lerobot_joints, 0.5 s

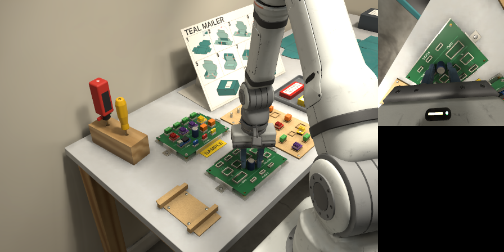R joints 33 41 127 -2 11 13, 398 -219 31, 0 -1 -100, 69 72 -1, 32. Torso joints 571. Base. Camera -37 409 715, 59 -55 -59, -70 -71 -4
{"j1.pos": 32.8, "j2.pos": 41.5, "j3.pos": 127.5, "j4.pos": -2.0, "j5.pos": 10.7, "j6.pos": 12.9, "grip.pos": 29, "t1.pos": 571.0, "forward.pos": 0.0, "left.pos": 0.0, "turn_left.pos": 0.0}

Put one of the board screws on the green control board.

{"j1.pos": 32.9, "j2.pos": 38.1, "j3.pos": 127.1, "j4.pos": -1.5, "j5.pos": 14.5, "j6.pos": 12.4, "grip.pos": 29, "t1.pos": 571.0, "forward.pos": 0.0, "left.pos": 0.0, "turn_left.pos": 0.0}
